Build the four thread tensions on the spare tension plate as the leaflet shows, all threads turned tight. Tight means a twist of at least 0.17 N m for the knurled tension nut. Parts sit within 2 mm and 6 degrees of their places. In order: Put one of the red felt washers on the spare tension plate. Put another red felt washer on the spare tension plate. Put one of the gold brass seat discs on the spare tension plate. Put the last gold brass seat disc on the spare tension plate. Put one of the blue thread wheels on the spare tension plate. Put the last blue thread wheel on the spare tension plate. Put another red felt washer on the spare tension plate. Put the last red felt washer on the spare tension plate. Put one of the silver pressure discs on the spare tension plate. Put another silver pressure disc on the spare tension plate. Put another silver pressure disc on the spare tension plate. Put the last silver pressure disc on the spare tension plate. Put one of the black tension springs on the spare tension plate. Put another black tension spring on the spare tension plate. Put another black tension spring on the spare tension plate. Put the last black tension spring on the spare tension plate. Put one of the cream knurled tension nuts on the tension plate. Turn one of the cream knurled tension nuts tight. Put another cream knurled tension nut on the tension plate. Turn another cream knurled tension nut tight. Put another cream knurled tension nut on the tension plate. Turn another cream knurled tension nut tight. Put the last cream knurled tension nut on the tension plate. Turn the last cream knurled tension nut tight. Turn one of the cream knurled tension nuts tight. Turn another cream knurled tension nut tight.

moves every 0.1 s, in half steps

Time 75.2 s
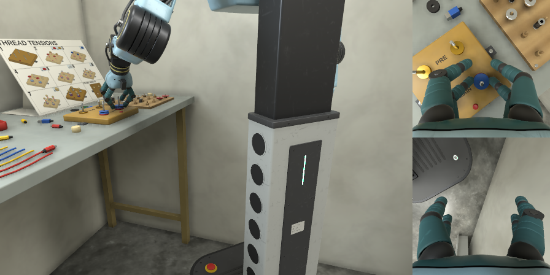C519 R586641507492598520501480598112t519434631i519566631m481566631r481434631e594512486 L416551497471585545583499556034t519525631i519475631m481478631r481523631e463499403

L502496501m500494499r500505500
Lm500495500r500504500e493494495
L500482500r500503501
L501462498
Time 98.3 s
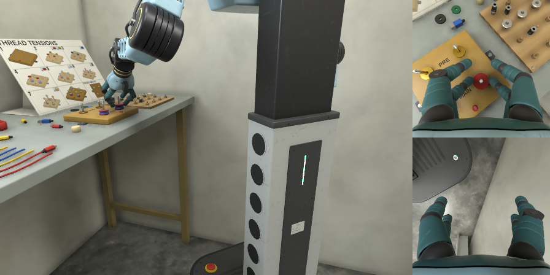C519 R586641507492598520501480598112t519434631i519566631m481566631r481434631e594512486 L416550497464576554583500555034t519526631i519475631m481477631r481523631e471498400

L500492500m500496500r500504500
L500472500m500497500r500504501
L501450503
L498426523500508500500e461494502
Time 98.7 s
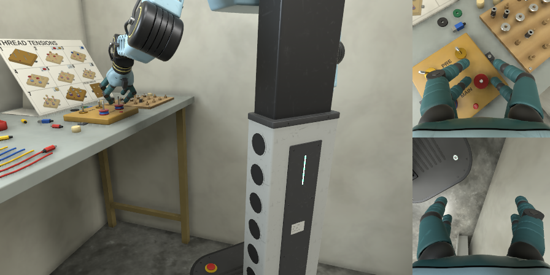C519 R586641507492598520501480598112t519434631i519566631m481566631r481434631e594512486 L416545497464576554583500555039t519527631i519473631m481473631r481527631e470498399

L493416551500516500500m500499500e431498522
L485434593500528500500
L480462627500536500500
L475496645500542500500
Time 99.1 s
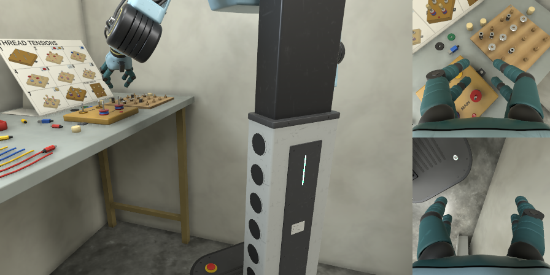C519 R586641507492598521501480598112t519434631i519566631m481566631r481434631e593512486 L415534511472576558590500543039t519528631i519473631m481473631r481527631e456499407

L475520645500546500500
L479542623500546500500
L485556593500540500500
L492558557503530499500
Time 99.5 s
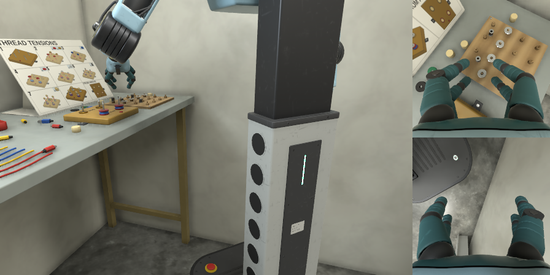C519 R586641507492598520501480598112t519434631i519566631m481566631r481434631e593512486 L411540534488577562598500518039t519528631i519472631m481472631r481527631e442500427

L497552529503518499500
L500534511
hold
L503504499
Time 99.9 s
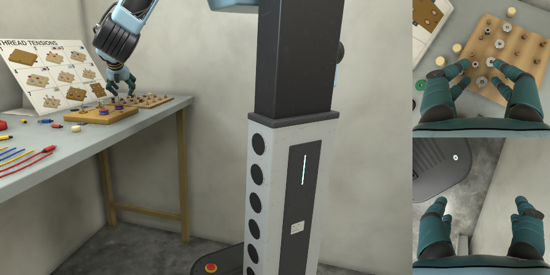C519 R586641507492598520501480598112t519434631i519566631m481566631r481434631e593512486 L410547538494577564599500510039t519528631i519472631m481472631r481527631e441500431

hold
hold
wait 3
L503498497
hold
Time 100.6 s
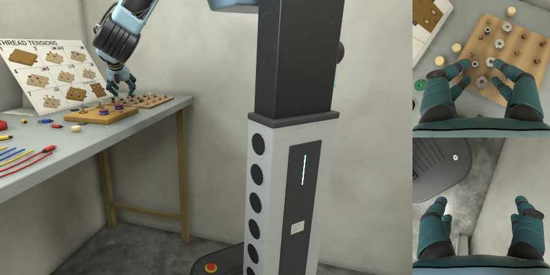C519 R586641507492598520501480598112t519434631i519566631m481566631r481434631e593512486 L411547538494577564599500510039t519528631i519472631m481472631r481527631e441500431

hold
hold
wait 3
L501514496t500498499i500504499m500503499r500496499
L501530496t500492498i500512497m500512497r500488497
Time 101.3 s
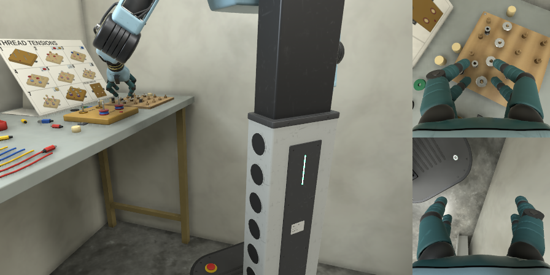C519 R586641507492598520501480598112t519434631i519566631m481566631r481434631e593512486 L411549537494577564599500510036t519526631i519474631m481474630r481526631e442500431

L502538494t500497500i500505499m500504500r500495499
L503532497t500492499i500512497m500512498r500488497
L503520499t500503501i500495501m500496501r500505501
hold
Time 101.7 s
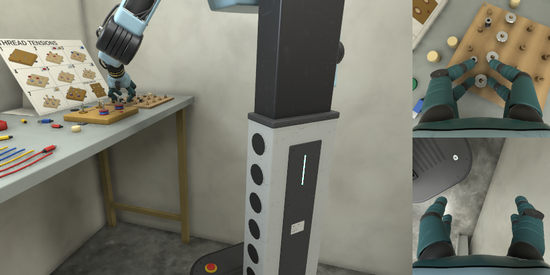C519 R586641507492598520501480598112t519434631i519566631m481566631r481434631e593512486 L411554537494577564599499510025t519522630i519480630m481480630r481520630e443501431

Lm500493502r500508502
Lm500496501r500504501
hold
Lt500496500i500504500m500505500r500495500
L501500498m500505500r500495500
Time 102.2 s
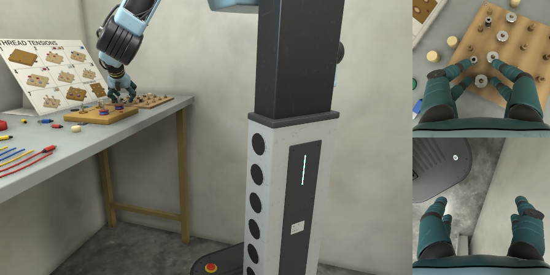C519 R586641507492598520501480598112t519434631i519566631m481566631r481434631e593512486 L411554537494577564599500510032t519524631i519476631m481476631r481525631e443501432

Lt500495500m500505500r500495500
Lt500496500i500504500m500504500r500496500
Lt500498500m500504499r500496499
Lt500496499i500507499m500508498r500493498
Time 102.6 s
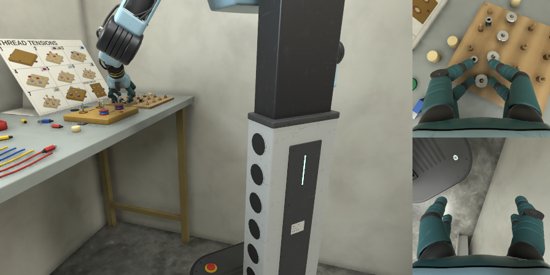C519 R586641507492598520501480598112t519434631i519566631m481566631r481434631e593512486 L411554537494577564599500510022t519519631i519481631m481480631r481520631e443501432

L500500500r500493498
Lt500496499i500506498m500508498r500492498
L500498500m500507498
L501492498t500502501i500496501m500499500r500499500
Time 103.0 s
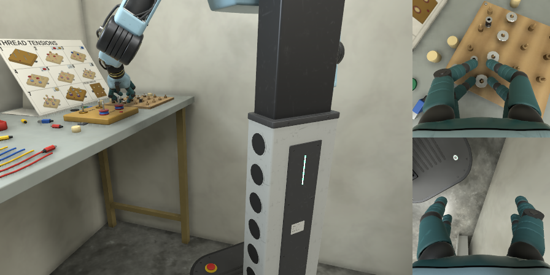C519 R586641507492598520501480598112t519434631i519566631m481566631r481434631e593512486 L411554537494577564599500510012t519515630i519487629m481483630r481519631e443501432

L501484498i500495502m500499501
L501468498r500498500
L502450494
L502430473500498500500
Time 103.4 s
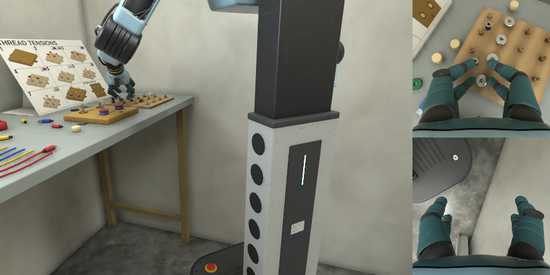C519 R586641507492598520501480598112t519434631i519566631m481566631r481434631e593512486 L411549537494577564599500511019t519518631i519483631m481481631r481518631e442500431

L501416442500492500500
L500422401500482500500
L502436370500474500500r500501500
L503458351500468500500
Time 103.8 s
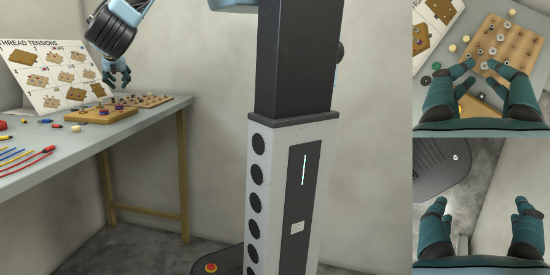C519 R586641507492598520501480598112t519434631i519566631m481566631r481434631e594512486 L410536522488577563598500520019t519518631i519482631m481482631r481517631e443496415

L503474344500462500500
L502490342500460500500e604466384
L500502343497460501500e613462398
L498514357497464501500e611462421
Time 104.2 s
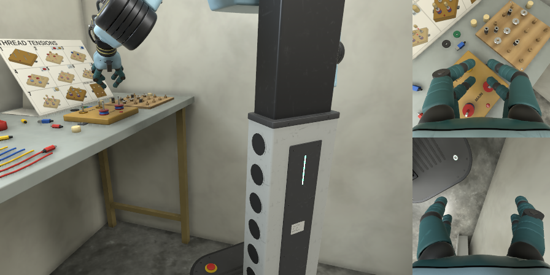C519 R586641507492598520501480598112t519434631i519566631m481566631r481434631e593512486 L410533495474576559591499541019t519518631i519482631m481482631r481518631e460490394

L498524379497468501500e599470445
L501534416497476501500e573482468
L500540451e546492488
Re496500500 L500530478e522500498
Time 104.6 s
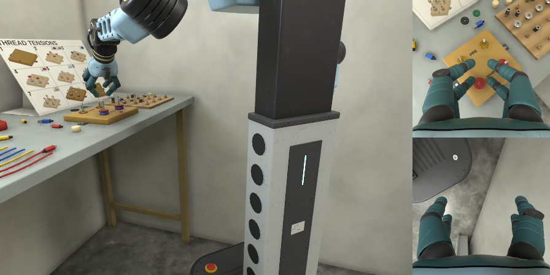C519 R586641507492598521501479598112t519434631i519566631m481566631r481434631e594512486 L410538478465576554584500554019t519518631i519482631m481482631r481518631e473486387

L499516491500496500500e508502501
Re504500500 L499506497500498500500e503502499
hold
hold
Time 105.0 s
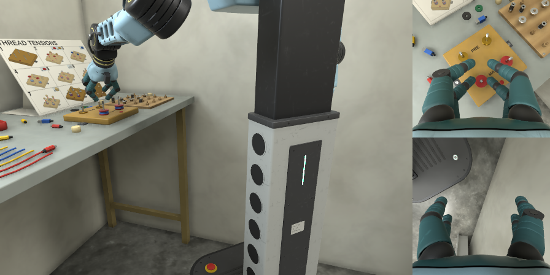C519 R586641507492598520501480598112t519434631i519566631m481566631r481434631e594512486 L410540477464577554583500555019t519518631i519482631m481482631r481518631e475486387

hold
hold
L502498501
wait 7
L499500502
hold
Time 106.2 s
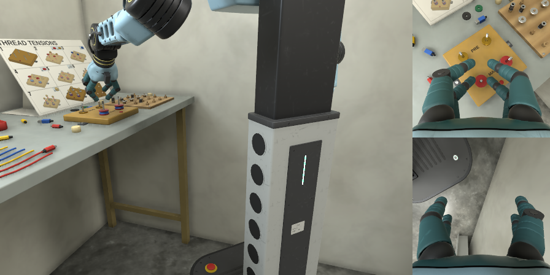C519 R586641507492598520501480598112t519434631i519566631m481566631r481434631e594512486 L410540477464577554583500555019t519518631i519482631m481482631r481518631e475486387

hold
hold
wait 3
L500482511t500507500i500493500m500493500r500507500
L500466526
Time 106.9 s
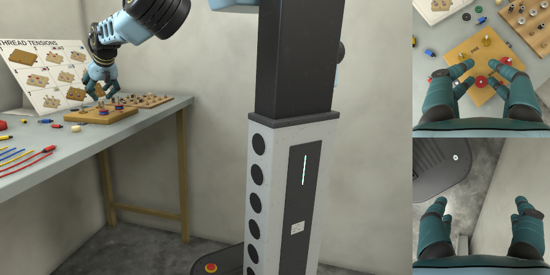C519 R586641507492598520501480598112t519434631i519566631m481566631r481434631e594512486 L409539478464577554583500555026t519521631i519479631m481479632r481521631e474487387

L502460561500504500500i500494500
L501466595500508500500
L500476625500518500500t500501500e412546571
L500486642500526500500e396540584
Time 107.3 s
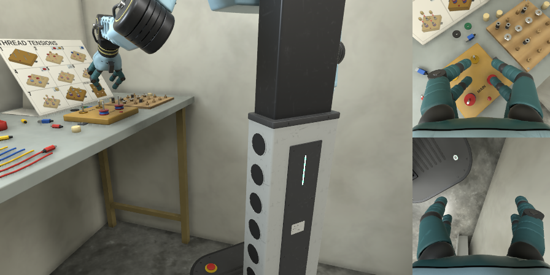C519 R586641507492598520501480598112t519434631i519566631m481566631r481434631e594512486 L410533495468577556587500550033t519525631i519475631m481475632r481525631e466493395

L500498646500534500500
L502508647500540500500
L504520643500542500500
L502532636500540500500
